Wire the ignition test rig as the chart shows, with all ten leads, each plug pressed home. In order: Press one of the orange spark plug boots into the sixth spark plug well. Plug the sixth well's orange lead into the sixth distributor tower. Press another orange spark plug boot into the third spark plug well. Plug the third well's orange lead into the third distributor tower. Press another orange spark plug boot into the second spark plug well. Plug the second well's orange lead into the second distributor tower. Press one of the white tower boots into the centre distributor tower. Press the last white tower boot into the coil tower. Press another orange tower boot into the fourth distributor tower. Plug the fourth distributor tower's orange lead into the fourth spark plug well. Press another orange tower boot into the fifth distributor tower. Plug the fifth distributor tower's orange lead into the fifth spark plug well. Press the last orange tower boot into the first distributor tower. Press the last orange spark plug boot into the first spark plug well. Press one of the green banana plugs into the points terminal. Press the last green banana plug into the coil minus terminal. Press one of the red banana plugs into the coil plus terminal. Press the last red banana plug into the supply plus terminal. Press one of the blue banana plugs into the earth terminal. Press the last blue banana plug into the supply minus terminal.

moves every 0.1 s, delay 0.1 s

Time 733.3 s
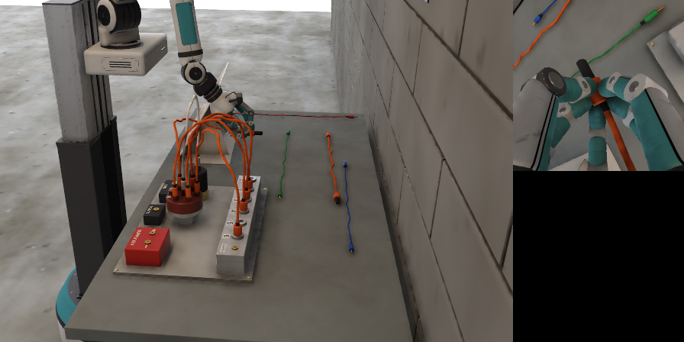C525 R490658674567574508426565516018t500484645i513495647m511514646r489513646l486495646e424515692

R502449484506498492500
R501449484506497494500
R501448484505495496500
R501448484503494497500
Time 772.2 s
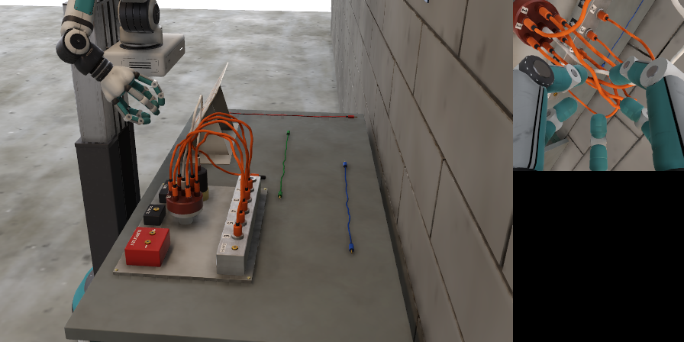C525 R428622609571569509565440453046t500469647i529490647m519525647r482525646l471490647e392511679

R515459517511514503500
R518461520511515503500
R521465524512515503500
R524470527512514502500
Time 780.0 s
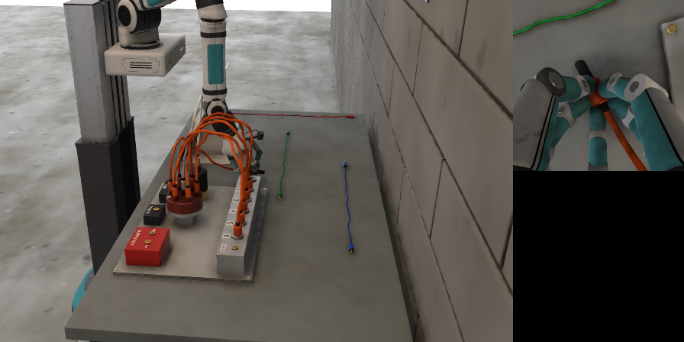C525 R493697679545589512414546476019t500482646i513496646m510514646r489514646l485495646e456540679

R499483500
R499494501
hold
R500499500
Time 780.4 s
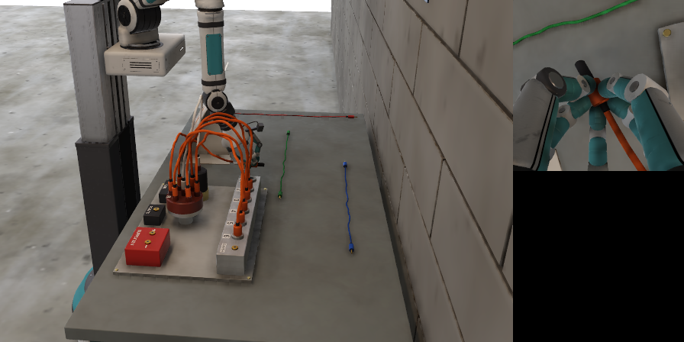C525 R493693679544589512414546476019t500482646i513496646m510514646r489514646l485495646e455536680

hold
R499496500
R499482500499499502500
R500467499497499505500
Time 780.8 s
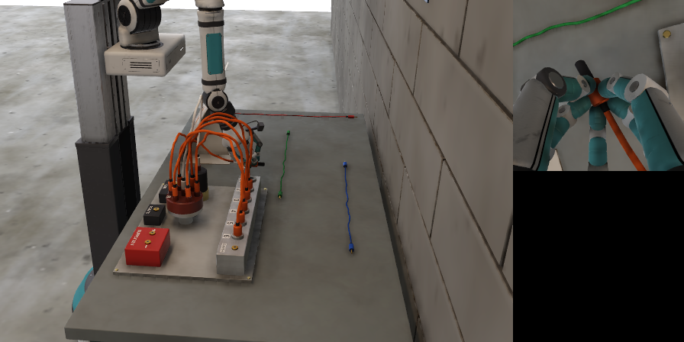C525 R493691679544589512414546476019t500482646i513496646m510514646r489514646l485495646e455536680

R500467500496498506500
R500474500497498506500
R500478499497498506500
R501478499497497506500
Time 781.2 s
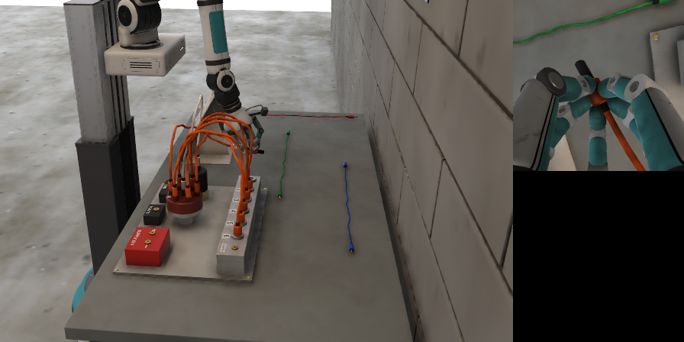C525 R493679678536593509411537472019t500482646i513496646m510514646r489514646l485495646e450523689

R500478499497497506500
R500479499497498506500
R500481499497499506500
R500483499497499505500
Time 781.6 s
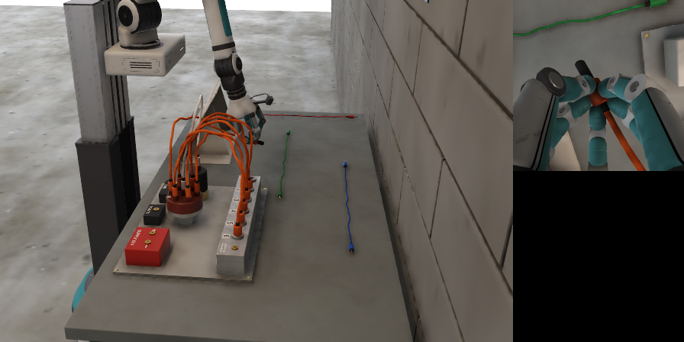C525 R493670678528596505410528467019t500482646i513496646m510514646r489514646l485495646e446516696

R500483499497498505500
R499483499497498505500
R500482499497498505500
R500480499497498505500
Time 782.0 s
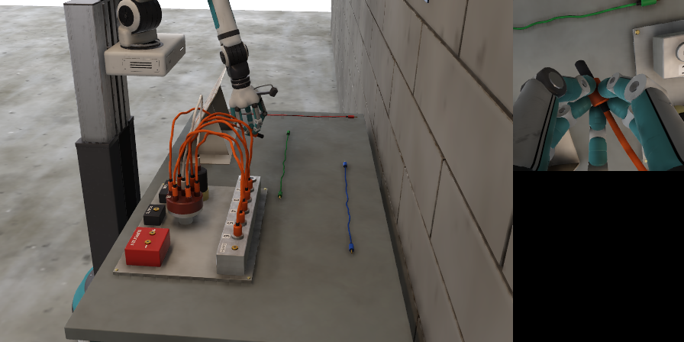C525 R494662677520598501409519463019t500482646i513496646m510514646r489514646l485495646e442510702

R500475498496498507500
R499470497495497509500
R500467497495497510500
R501461494494496512500
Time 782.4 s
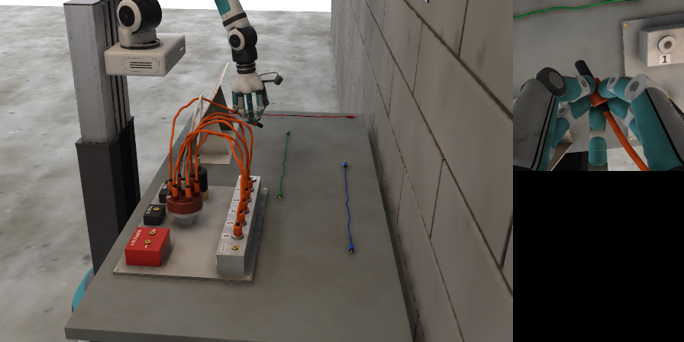C525 R494650676508600495409505459019t500482646i513496646m510514646r489514646l485495646e437505709

R502453490492495514500
R503451481490495516500
R504455472490495516500
R505468461491494516500
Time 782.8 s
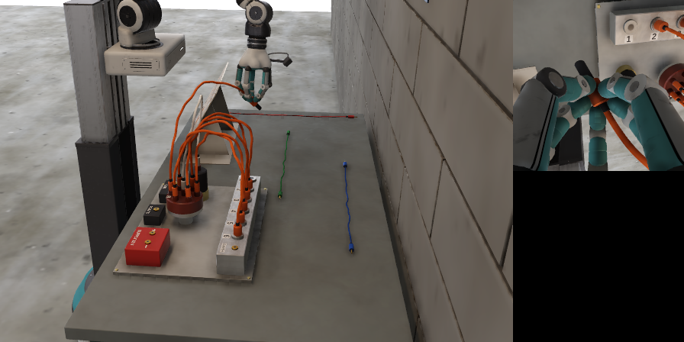C525 R495630668487597481414480453019t500482646i513496646m510514646r489514646l485495646e434502714

R504483453491494517500
R503509459491494517500
R503534471491494516500
R503550484491494516500
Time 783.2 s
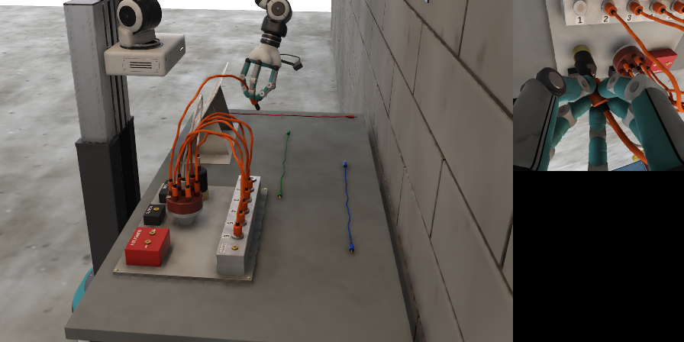C525 R496629652469590469424457451019t500482646i513496646m510514646r489514646l485495646e442508709

R503556493490494516500
R502557498490494516500
R501558499491494516500
R498556497492494515500
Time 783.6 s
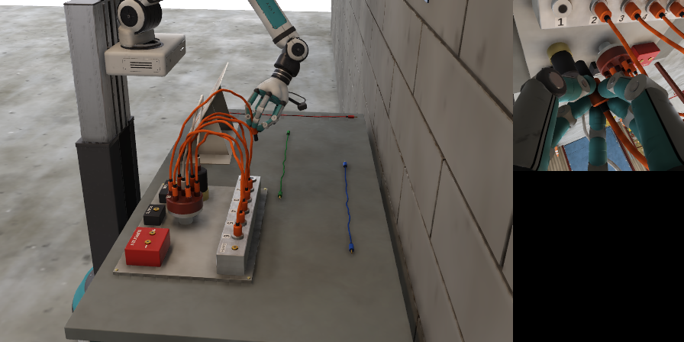C525 R498655648451573453444432453019t500482646i513496646m510514646r489514646l485495646e466532703

R495552495492495513500
R493542494495496509500
R492531494
R493516496
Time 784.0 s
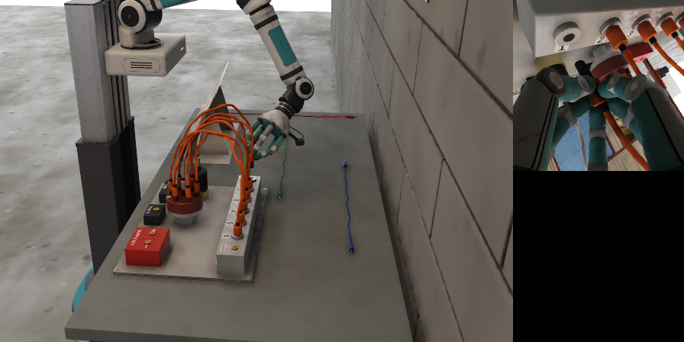C525 R496672645444562445456421456019t500482646i513496646m510514646r489514646l485495646e475548701

R496506499
hold
hold
R501503501498501498500i491503496m495493496r506493496l508503496
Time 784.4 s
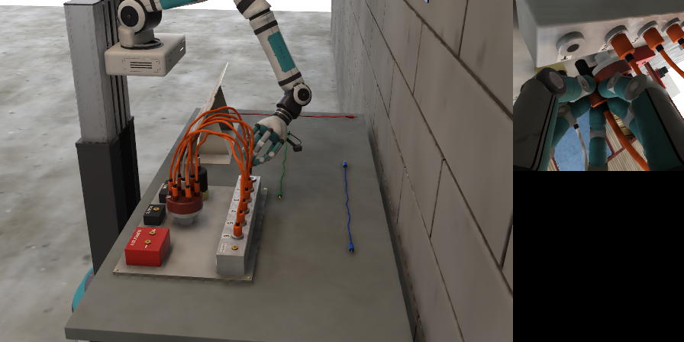C525 R495675645444562445456421456020t500482646i513496646m510514646r489514646l485495646e476552700

R503507502497502497500
R502508502t500506497i490503495m494492495r507492495l509503495
R500505501t500507496i489504493m493491494r507491494l511503494
R498504500l511504494
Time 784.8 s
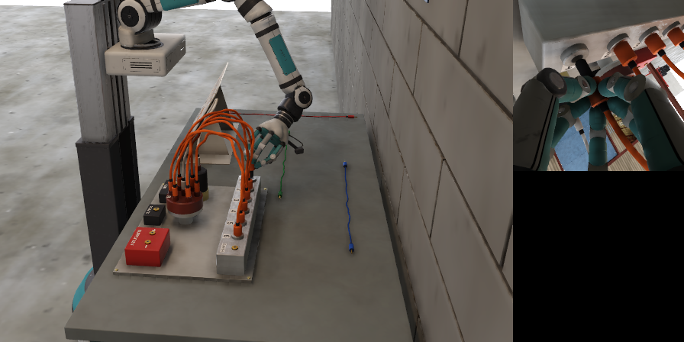C525 R496678645445562444454421459018t500483646i513495647m510514646r489514646l485495646e477554701

R498503500
R499503500
R499504500t500503499i492503496m495494496r506494496l508503496
R499506499
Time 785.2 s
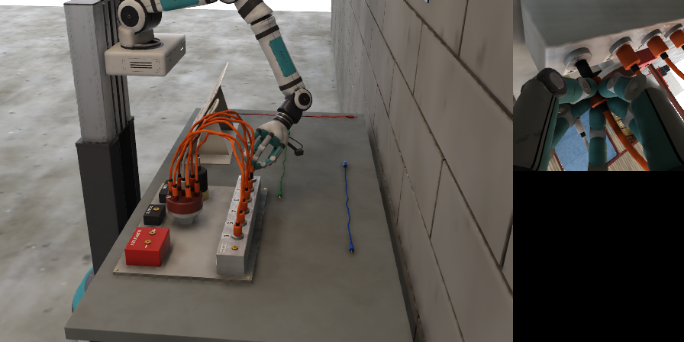C525 R496679645445562444454421459018t500484645i513496646m510514646r489514646l485495646e477555701

R499507499
R498509499
R498507499
R497508499
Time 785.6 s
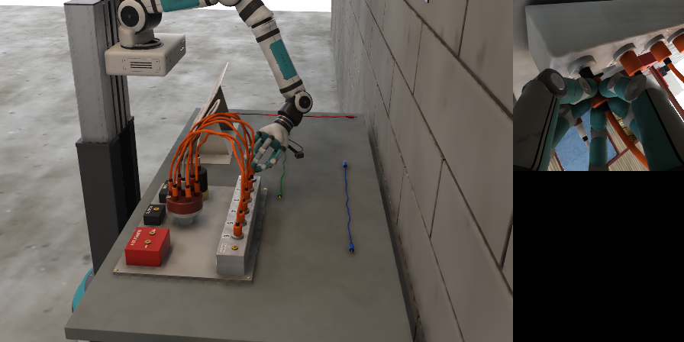C525 R496682645445562444454421459018t500485645i514496647m511514647r489515647l485496646e478558700

R497507498
R497508498
R497509498
R497511498
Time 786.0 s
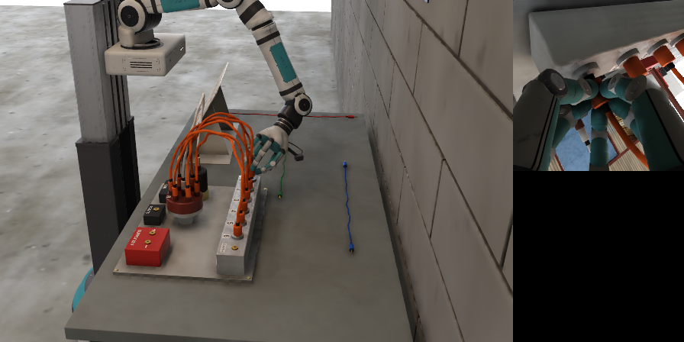C525 R496684645445562444453421459019t500486644i514497647m511516647r489517647l485497646e479559700

R497510498
R497507498
hold
hold
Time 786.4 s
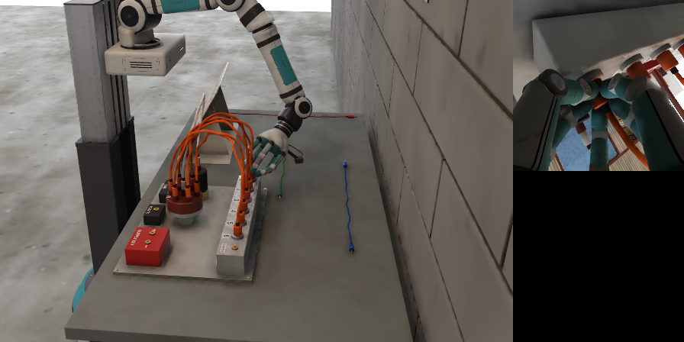C525 R496686645445561444454421459019t500486644i514497647m510516647r489517647l485497646e479561700

R498502499t500499500i494500496m496492496r504492496l506500497
R499499500t500493501i502498498m500498498r500498498l498497499
R500498500t500487502i511495499m505505499r495504499l490495500
Rt500487502i513495500m506508500r494507500l488495500
R503496503t500488503i512495502m506508501r494508501l489496501
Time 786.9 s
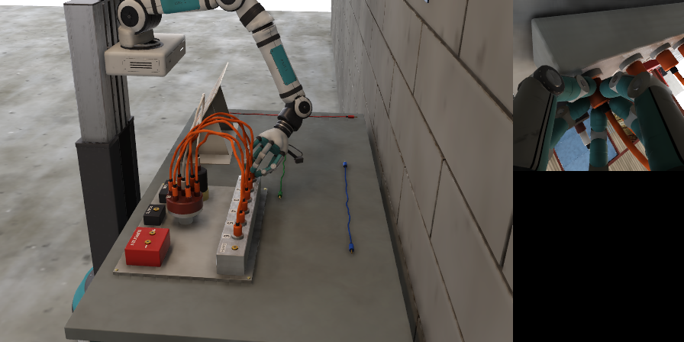C525 R496685645445562444454421459027t500480644i519495645m513517646r487518646l480494646e479561700

R505492507t500489503r497505501l494498501
R508488510t500497500m501502500r499502500
R511485512t500501500i501500500
R514482515
